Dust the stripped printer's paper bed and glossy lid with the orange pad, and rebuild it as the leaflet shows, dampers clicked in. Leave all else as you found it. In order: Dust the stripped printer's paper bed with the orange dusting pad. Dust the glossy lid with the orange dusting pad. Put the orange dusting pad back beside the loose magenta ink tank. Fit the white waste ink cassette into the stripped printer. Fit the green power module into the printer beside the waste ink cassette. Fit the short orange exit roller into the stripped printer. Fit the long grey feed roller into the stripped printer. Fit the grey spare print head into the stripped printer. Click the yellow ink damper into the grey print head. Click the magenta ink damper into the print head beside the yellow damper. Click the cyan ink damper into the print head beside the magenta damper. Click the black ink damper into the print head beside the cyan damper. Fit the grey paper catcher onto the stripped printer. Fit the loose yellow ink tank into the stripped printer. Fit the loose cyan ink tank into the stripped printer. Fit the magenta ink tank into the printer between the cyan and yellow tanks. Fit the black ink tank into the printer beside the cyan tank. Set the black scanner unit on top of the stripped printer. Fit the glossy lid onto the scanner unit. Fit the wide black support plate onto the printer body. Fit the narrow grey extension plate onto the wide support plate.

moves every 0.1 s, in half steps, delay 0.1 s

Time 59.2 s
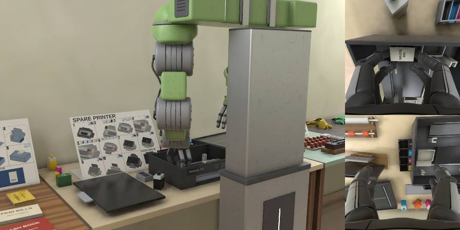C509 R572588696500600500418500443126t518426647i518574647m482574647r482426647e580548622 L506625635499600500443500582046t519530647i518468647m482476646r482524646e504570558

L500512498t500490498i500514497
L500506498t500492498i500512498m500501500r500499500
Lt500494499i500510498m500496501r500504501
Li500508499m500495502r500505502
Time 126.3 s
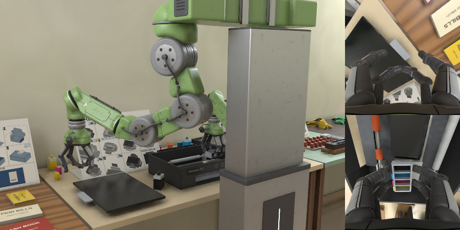C509 R549620676500600499438500578039t518473646i518527646m482527646r482473646e576579608 L415605573500600500401500511066t518541646i518459646m482495639r482505639e482562540

R510518505
R502512500
R500506498
hold
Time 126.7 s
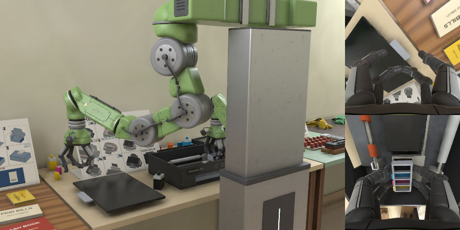C509 R550624678500600499442500581039t518473646i518527646m482527646r482473646e576580608 L415605573500600500401500511066t518541646i518459646m482495639r482505639e482562540

R502500498
hold
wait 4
R498502498500502500500
R496506500
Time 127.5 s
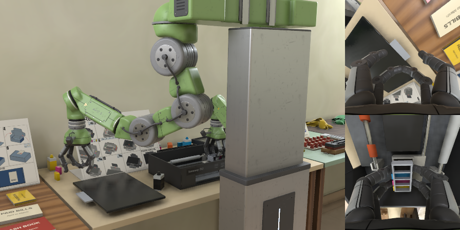C509 R550624678500600499442500581039t518473646i518527646m482527646r482473646e576580608 L415605573500600500401500511066t518541646i518459646m482495639r482505639e482562540

R498510500500502498500
R500510500
R500508498
R500504498
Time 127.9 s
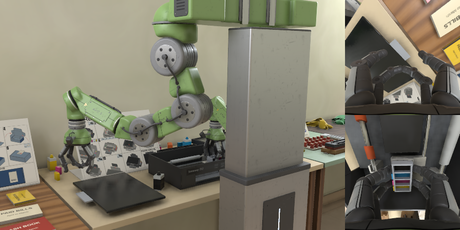C509 R550626678501600499443501582039t518473646i518527646m482527646r482473646e576581608 L415605573500600500401500511066t518541646i518459646m482495639r482505639e482562540

hold
hold
Rt500507499i500491498m500491498r500510498
Rt500499500i500499500m500499500r500501500
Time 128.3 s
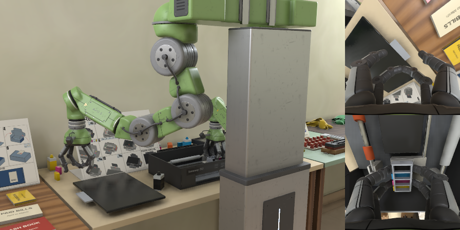C509 R550627678500600499443501582039t518472646i518527646m482527646r482472646e576581608 L415605573500600500401500511066t518541646i518459646m482495639r482505639e482562540

Ri500501500m500501500r500499500
Rt500499500i500502500m500502500r500499500
Rt500499500i500502500m500502500r500499500
Rt500498500i500502500m500502500r500498500
Rt500493500i500508500m500507500r500492500
